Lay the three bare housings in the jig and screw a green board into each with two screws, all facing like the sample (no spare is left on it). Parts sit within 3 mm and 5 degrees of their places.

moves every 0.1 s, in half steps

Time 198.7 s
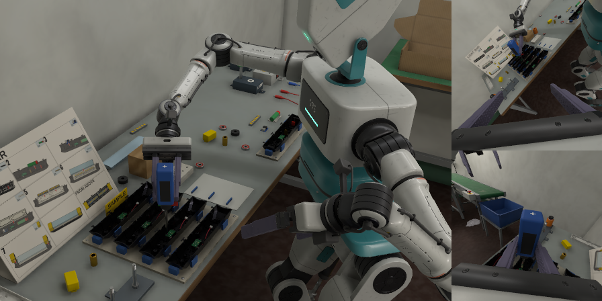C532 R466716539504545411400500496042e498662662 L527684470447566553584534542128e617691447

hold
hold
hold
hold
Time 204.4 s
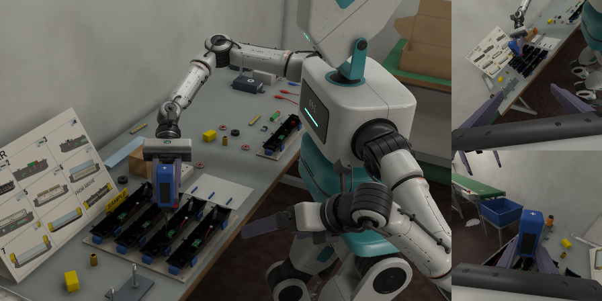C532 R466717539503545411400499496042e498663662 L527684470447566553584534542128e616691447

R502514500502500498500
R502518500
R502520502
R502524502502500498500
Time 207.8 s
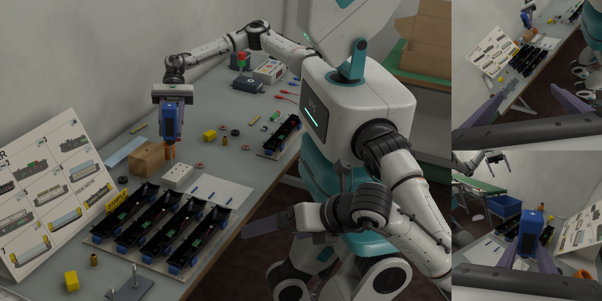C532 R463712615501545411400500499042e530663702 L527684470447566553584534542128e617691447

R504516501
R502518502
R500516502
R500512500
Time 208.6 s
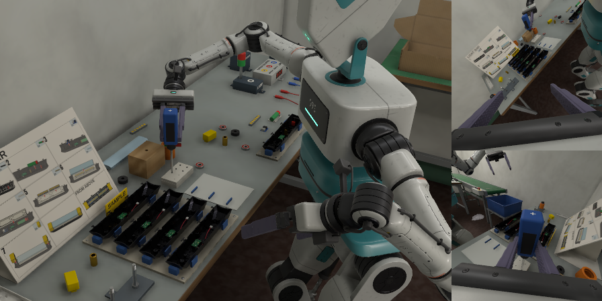C532 R463717615501544410400500499042e529665702 L527684470447566553584534542128e617691447

hold
hold
hold
hold
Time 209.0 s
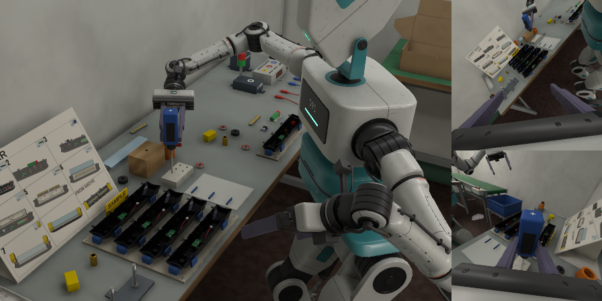C532 R463717615500544410400499499042e530665702 L527685470447566553584534542128e617691447

hold
hold
hold
hold
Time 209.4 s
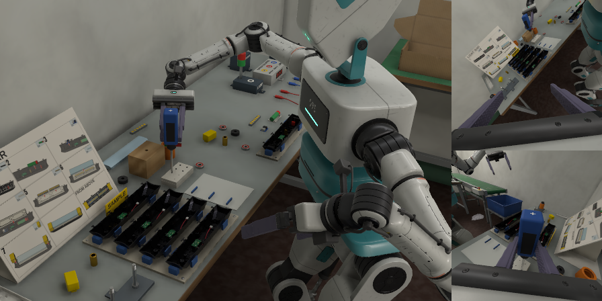C532 R463717615500544410400499499042e530665702 L527684470447566553584534542128e617691447

hold
hold
hold
hold
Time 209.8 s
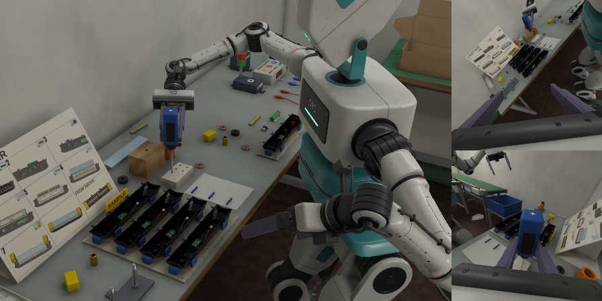C532 R463717615500544410400499499042e530665702 L527684470447566553584534542128e617691447

hold
hold
hold
R498502500
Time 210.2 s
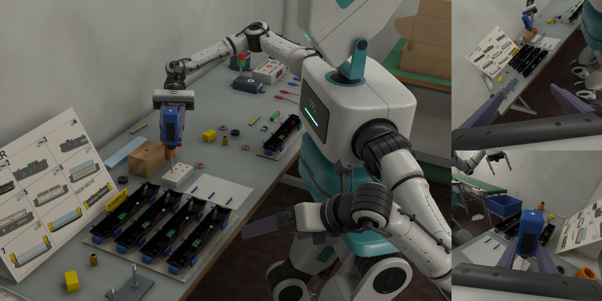C532 R463717615500544410400499499042e530665702 L527684470447566553584534542128e617691447

R498498498
R498496498
R500494500
R500492500
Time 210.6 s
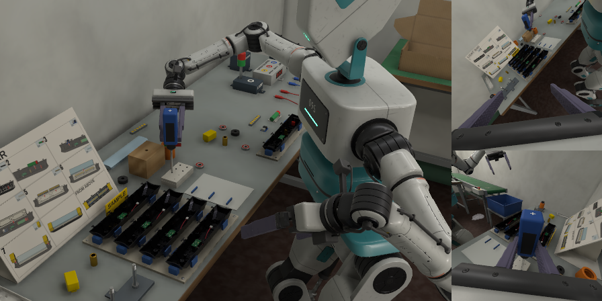C532 R463716615501545410400500499042e529665702 L527684470447566553584534542128e617691447

R500488500
R500486500
R500484500
R500480500
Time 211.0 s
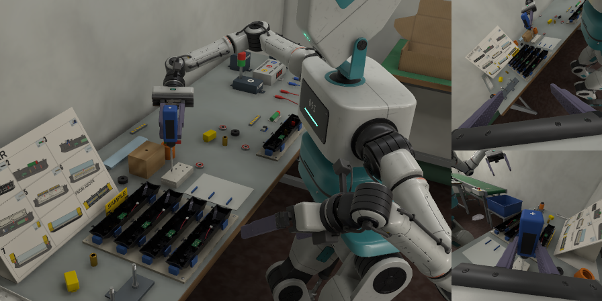C532 R463713615501545410400500499042e530664702 L527684470447566553584534542128e617691447

R500480500
R500486500
hold
hold
hold
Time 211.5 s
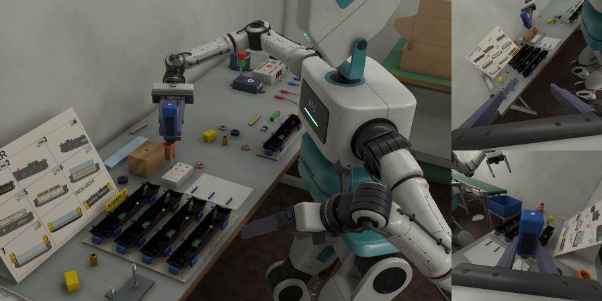C532 R463711615501544410400500499042e530664702 L527684470447566553584534542128e617691447

R505492468
R508484434
R508480412e472482480
R508478406
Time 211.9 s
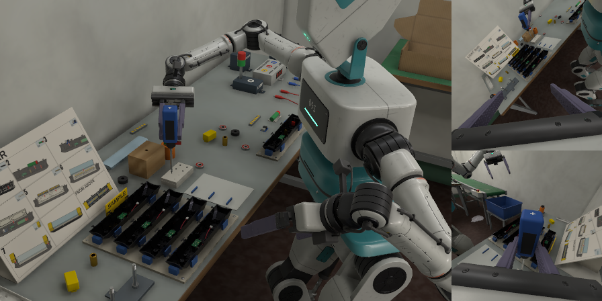C532 R464709603501545410400500499042e527662700 L527685470447566553584534542128e617691447

R508476402
R508478402498498500500
R509480400
R509482400e453480451
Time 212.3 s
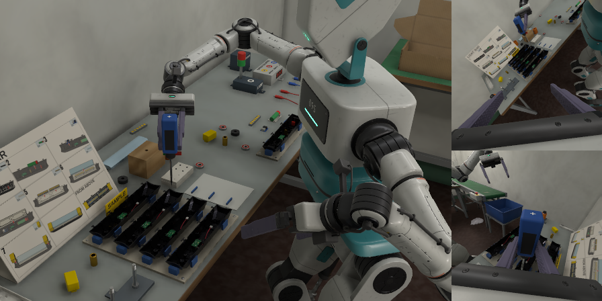C532 R466704581502544410400500498042e518659692 L527684470447566553584534542128e617691447

R509482400500500500500e454472445
R509486398
R509496398500498500500
R508506402
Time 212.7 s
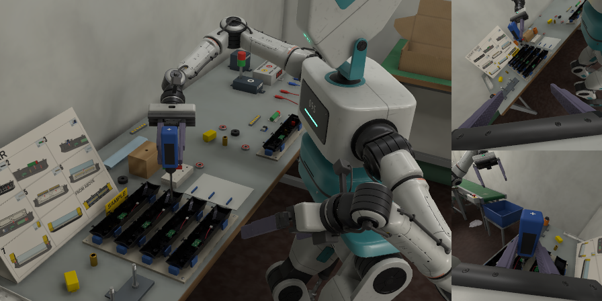C532 R468702561503545411400500497042e507654679 L527685470447566553584534542128e616691447

R507528418
R505544440498500502500
R501550467
R498544491
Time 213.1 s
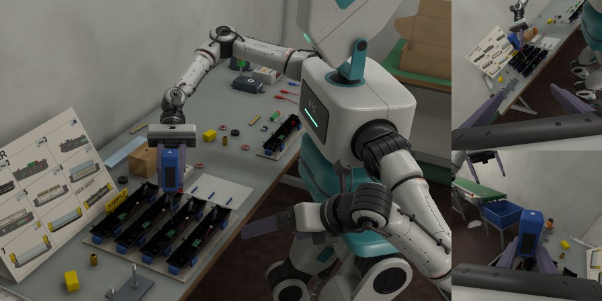C532 R469709545504544410400500496042e501659668 L527685470447566553584534542128e616691447

R498524502
R500508502
hold
hold
hold
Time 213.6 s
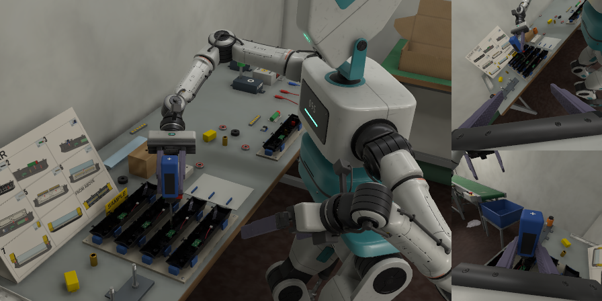C532 R469714544503544410400500496042e500661668 L527684470447566553584534542128e616691447

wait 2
R502502500
R502506502
R502508502
R500506502
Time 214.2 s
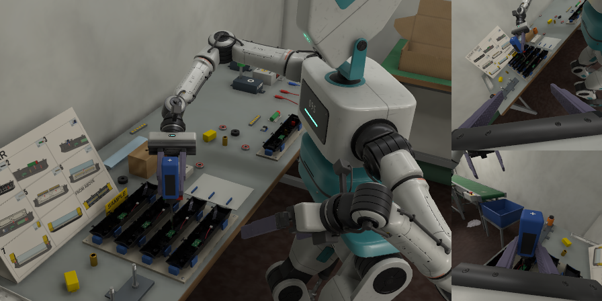C532 R469715545503544410400500496042e500662668 L527684470447566553584534542128e616691447

hold
R502502500
hold
hold
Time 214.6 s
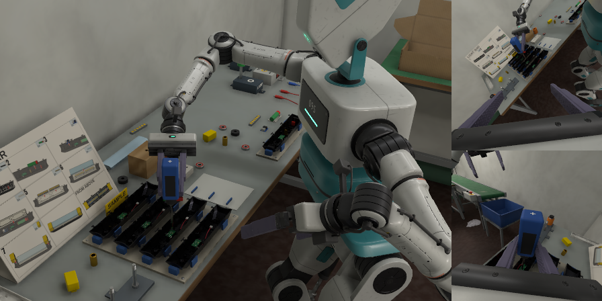C532 R469716545503544410400500496042e500663668 L527684470447566553584534542128e616691447

hold
R500500502
R500502502
R500504500502500498500
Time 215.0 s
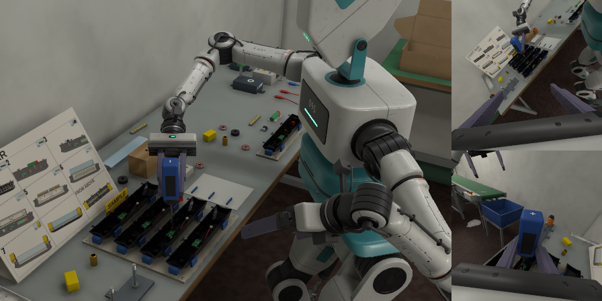C532 R469716545503544410400500496042e500663669 L527684470447566553584534542128e616691447

hold
R500504500
hold
R500506502
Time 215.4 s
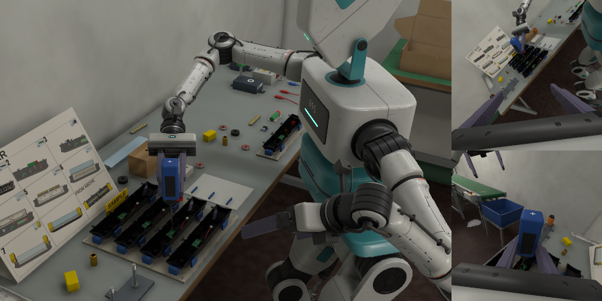C532 R469716545503544410400500496042e500663668 L527684470447566553584534542128e616691447

hold
hold
hold
hold
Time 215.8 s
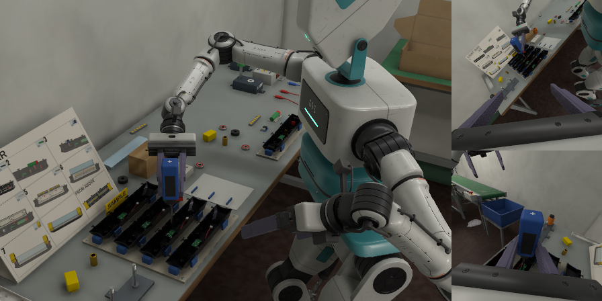C532 R469716545504545411400501496042e500663668 L527684470447566553584534542128e616691447

R500508500
hold
hold
hold
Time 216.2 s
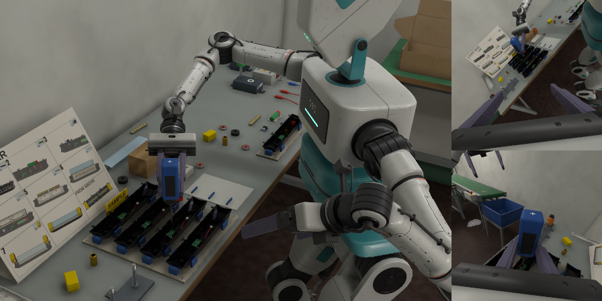C532 R469716545504545411400501496042e500662668 L527684470447566553584534542128e616691447

hold
hold
hold
hold
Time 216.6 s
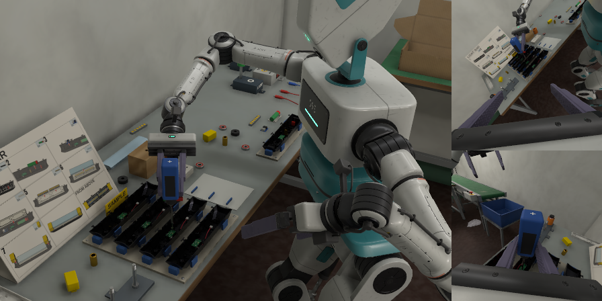C532 R469716545504544410400500496042e500663668 L527684470447566553584534542128e616691447

hold
hold
R502508500
hold
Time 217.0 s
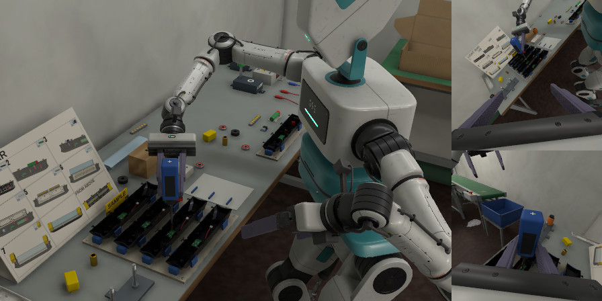C532 R469716545503544410400500496042e500663668 L527684470447566553584534542128e616691447

hold
hold
hold
hold
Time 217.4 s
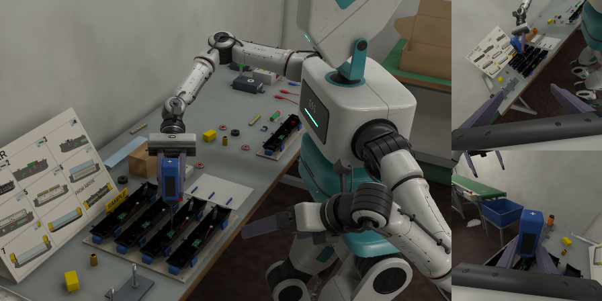C532 R469716545503544410400500496042e500663668 L527684470447566553584534542128e616691447

hold
hold
hold
hold
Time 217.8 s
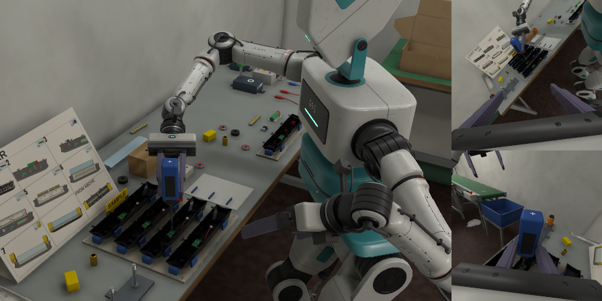C532 R469716545503544410400500496042e500663668 L527684470447566553584534542128e616691447

R502508500
hold
hold
hold
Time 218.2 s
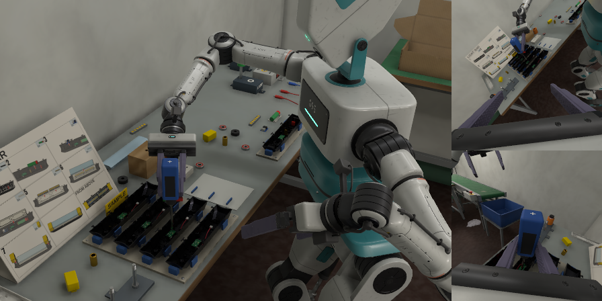C532 R469716545503544410400500496042e500663668 L527684470447566553584534542128e616691447

hold
R502510500
hold
hold
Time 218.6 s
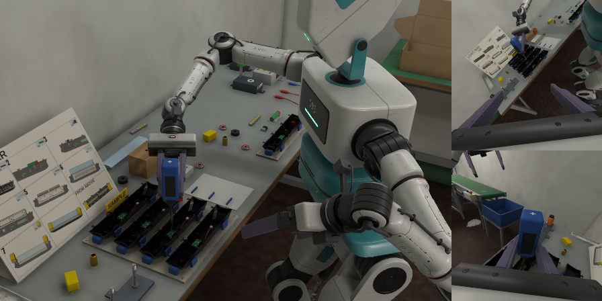C532 R469716545503544410400500496042e500663668 L527684470447566553584534542128e616691447

hold
hold
hold
hold
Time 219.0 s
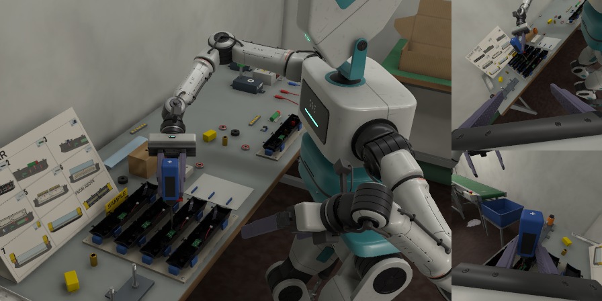C532 R469716545503544410400500496042e500663668 L527684470447566553584534542128e616691447

R502508500
hold
hold
hold
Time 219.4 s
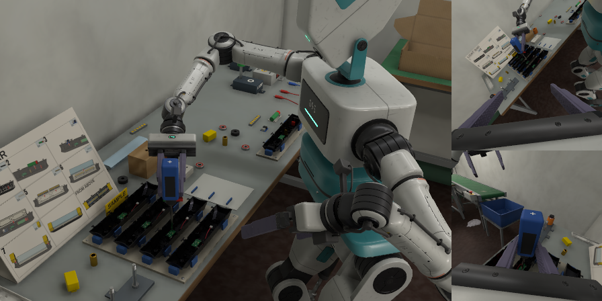C532 R469716545503544410400500496042e500663668 L527684470447566553584534542128e616691447

hold
hold
hold
R502510500
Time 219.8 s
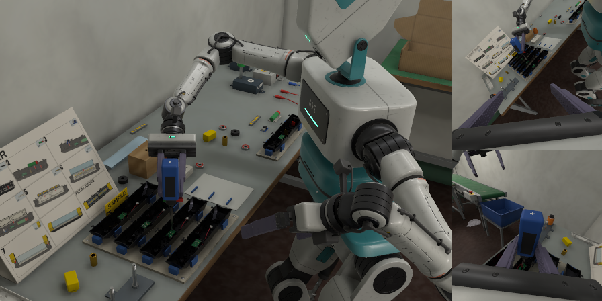C532 R469716545503544410400500496042e500663668 L527684470447566553584534542128e616691447

hold
R502512500
R502514500502498498500
hold
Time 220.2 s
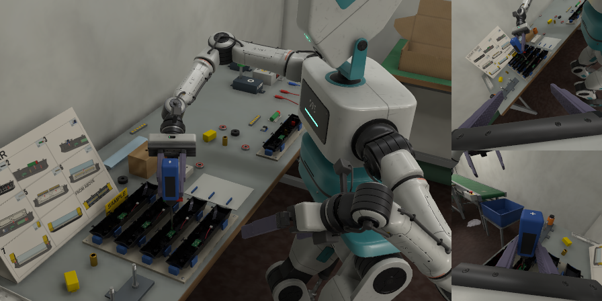C532 R469716545503544410400500496042e500663668 L527684470447566553584534542128e616691447

hold
R502516500
hold
R502518500
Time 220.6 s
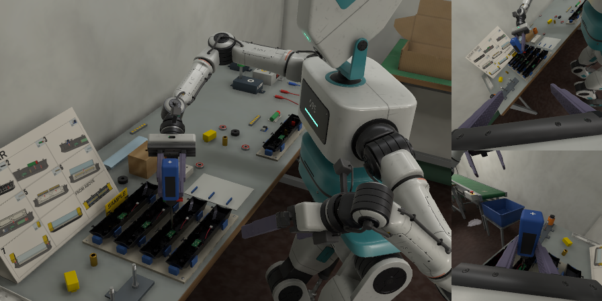C532 R469716545504544410400500495042e500663668 L527684470447566553584534542128e616691447

hold
R502520500
hold
R502520500505500497500
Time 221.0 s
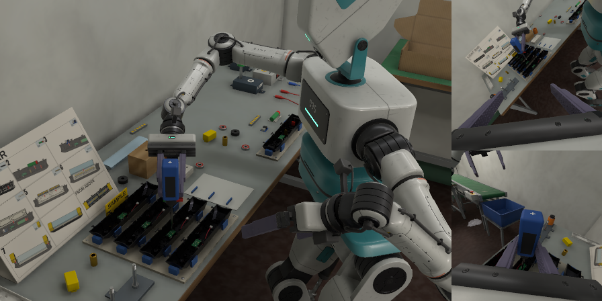C532 R469717545504544410400500495042e500663668 L527684470447566553584534542128e616691447

R502522500
R504522503
hold
R504524503
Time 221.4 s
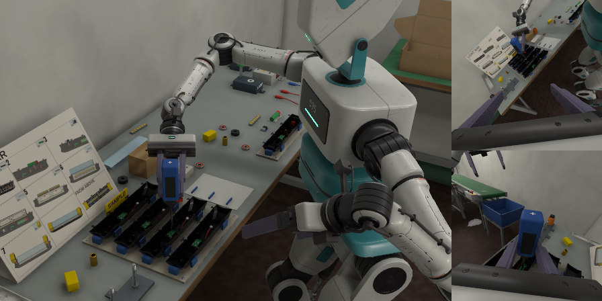C532 R469717545504544410400500495042e500664668 L527684470447566553584534542128e616691447

Re497494493
hold
R504526501
R504526503
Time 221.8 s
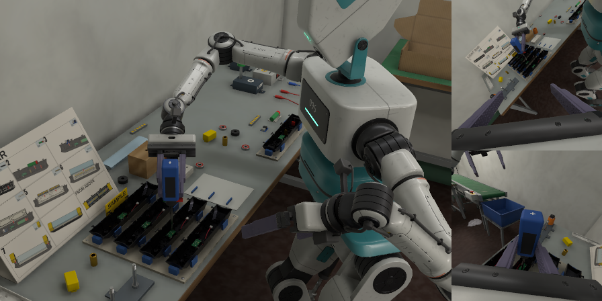C532 R469717545504544410400500495042e500663667 L527684470447566553584534542128e617691447

R504528503
hold
hold
R504530503
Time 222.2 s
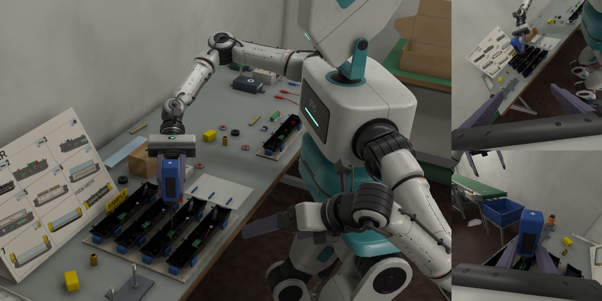C532 R469717545504544410400500495042e500663668 L527684470447566553584534542128e617691447

hold
R504530503
hold
R504530501
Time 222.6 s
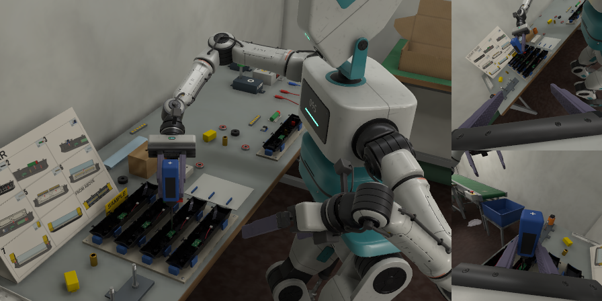C532 R469717545504544410400500495042e500663668 L527684470447566553584534542128e617691447

hold
hold
hold
hold
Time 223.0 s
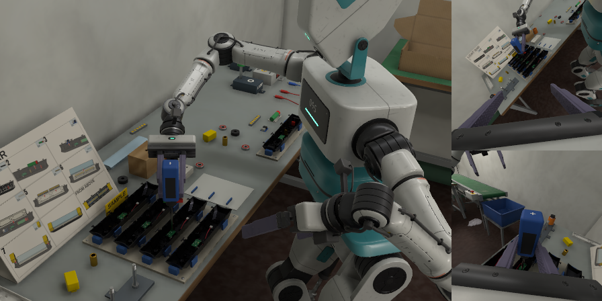C532 R469717545505544410400500495042e500663667 L527684470447566553584534542128e617691447

hold
R498502502
R489476502
R486452509
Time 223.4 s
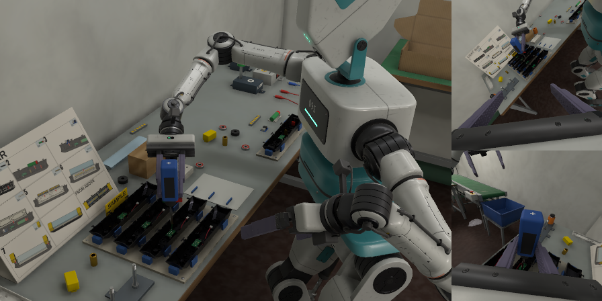C532 R468716545505545411400502495042e500662667 L527685470447566553584534542128e617691447

R485440521
R493456552
R500474580
R504484597498498502500e542500570
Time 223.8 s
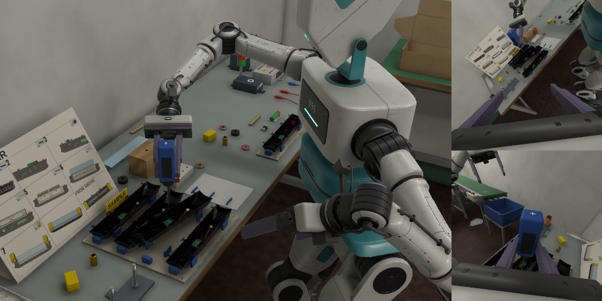C532 R466707556504546412400501496042e505656675 L527684470447566553584534542128e616691447

R507490602e547504569
R507494602498496500500e550508566
R507498602
R507500604
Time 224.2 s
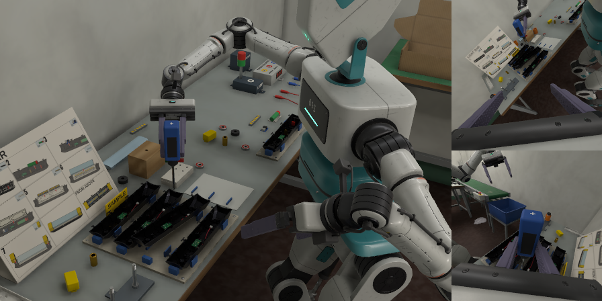C532 R468705575506545411400501494042e516658690 L527684470447566553584534542128e617691447

R509500604500498500500
R509502604
R507506602498498502500
R507510602
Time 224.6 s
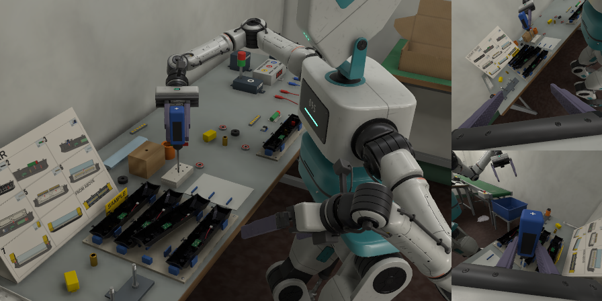C532 R470706598506545411400500493042e528662700 L527684470447566553584534542128e617691447

R508516596498496500500
R507524573
R507528546
R504518521
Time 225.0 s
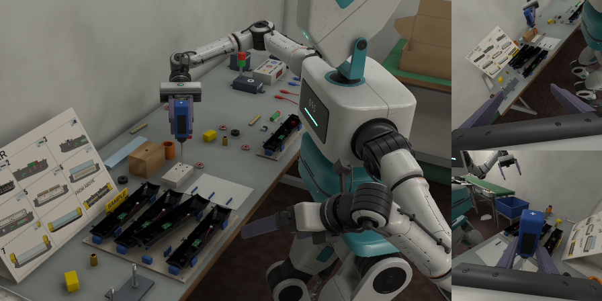C532 R471711617508544411400500491042e534665704 L527684470447566553584534542128e617691447

R501506506
hold
R500500500
hold
hold
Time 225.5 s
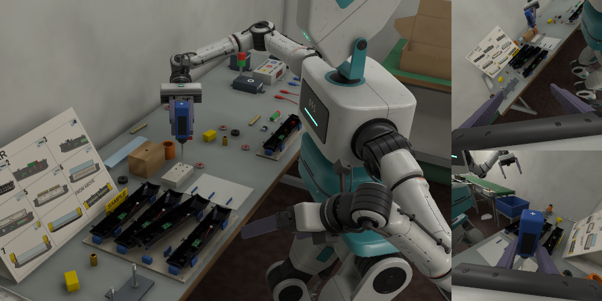C532 R472712618508544411400500491042e534665704 L527684470447566553584534542128e617691447

hold
R500508500e498496498
R500516500e495496497
R500516500
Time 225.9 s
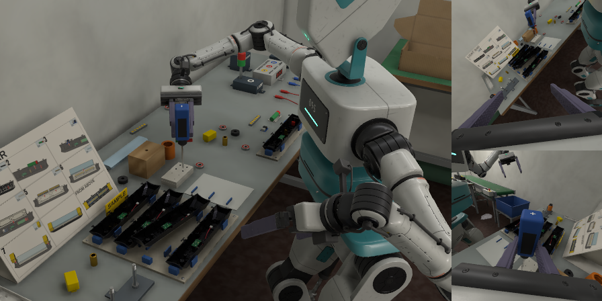C532 R472714618508544411400500491042e534665704 L527684470447566553584534542128e617691447

R500514500
R500512502
R502510502
R502506502
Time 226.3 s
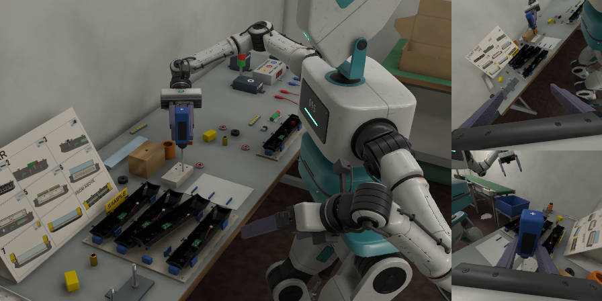C532 R472717618508544411400500491042e533665704 L527684470447566553584534542128e617691447

R502506502
hold
hold
hold
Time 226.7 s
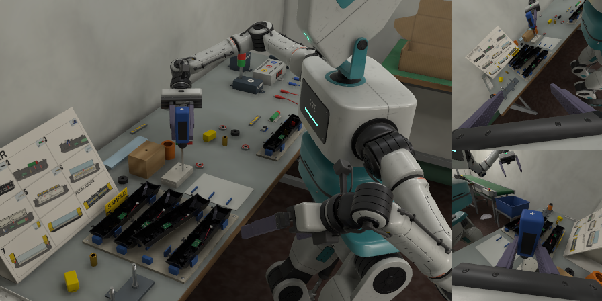C532 R472717618508544410400500491042e533665704 L527684470447566553584534542128e617691447

hold
hold
hold
hold
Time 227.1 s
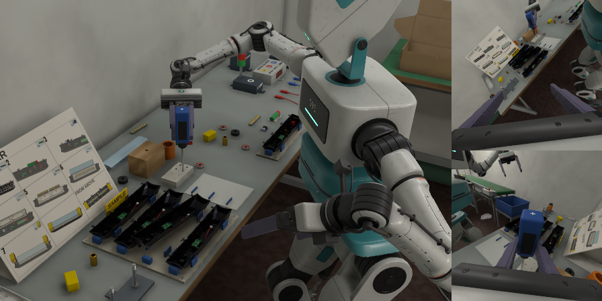C532 R472717618508544410400500491042e533665704 L527684470447566553584534542128e617691447

hold
hold
hold
hold
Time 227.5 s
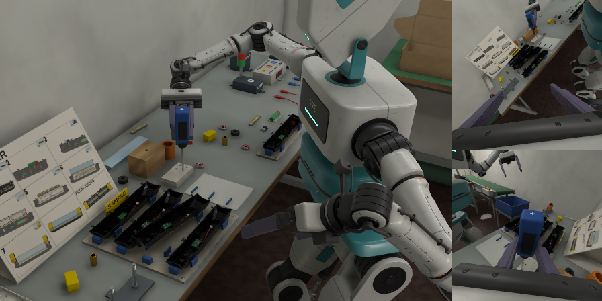C532 R472717618508544410400500491042e533665704 L527684470447566553584534542128e617691447

hold
hold
hold
hold
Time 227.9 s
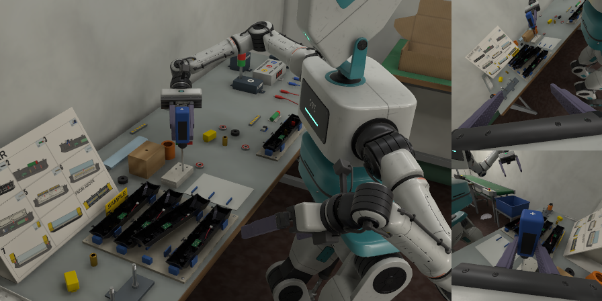C532 R472717618508544410400500491042e533665704 L527684470447566553584534542128e617691447

hold
R500502500
R500498498
R500496498
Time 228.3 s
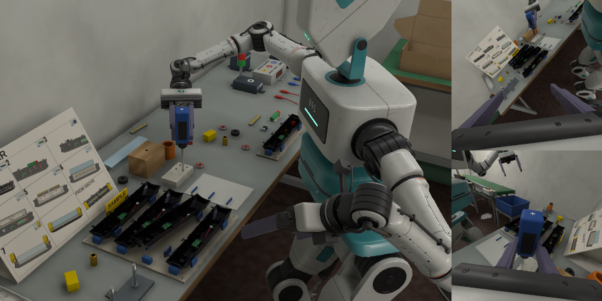C532 R472717618508544411400500491042e533665704 L527685470447566553584534542128e617691447

R500494498
R500490500
R500488500
R500488500
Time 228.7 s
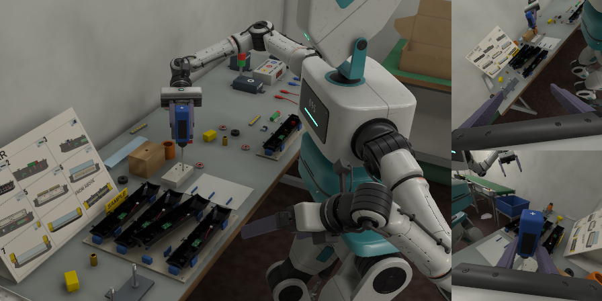C532 R472715618508544411400500491042e534665704 L527684470447566553584534542128e617691447

R500486500
R500480500
R500478500
R500484500
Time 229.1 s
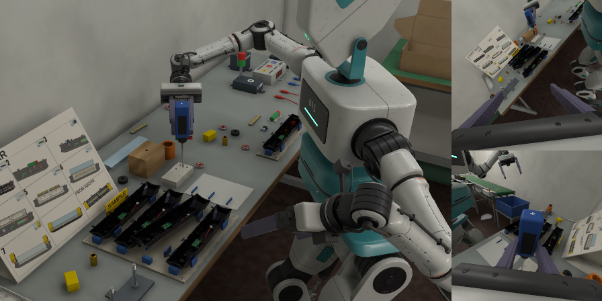C532 R472711618508544411400500491042e534664704 L527684470447566553584534542128e617691447

hold
hold
hold
R507494467500498500500
R511488431
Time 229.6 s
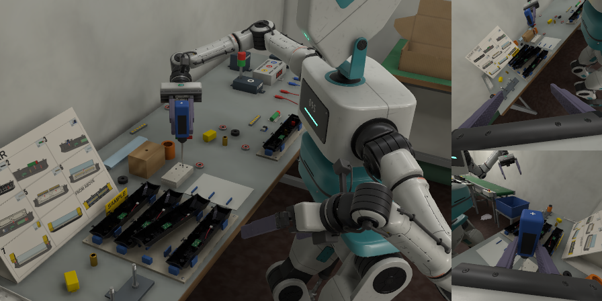C532 R472711615508544411400500491042e534664704 L527684470447566553584534541128e617691447

R514482407500496500500e469488481
R515480399e464480476
R518480395500496502500
R518480395500496502500
